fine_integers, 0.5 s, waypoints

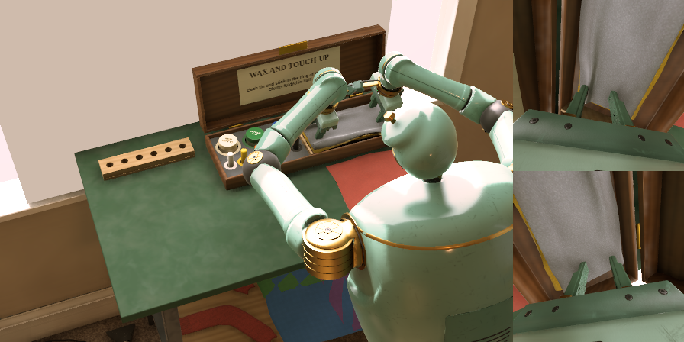R 666 -146 833, 32 1 -95, 95 0 32, 40. L 665 39 833, 32 1 -95, -95 1 -32, 39. Base. Camera -755 707 2272, 66 -23 -72, -34 -94 -2
66585,-14585,83328,20494,20469,3487,3963,66542,3860,83259,-20343,20559,-3232,3939,0,0,0

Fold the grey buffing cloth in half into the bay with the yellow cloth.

64940,-14588,83201,20525,20499,3440,4011,64898,3905,83134,-20346,20562,-3238,4019,-2,-6,0
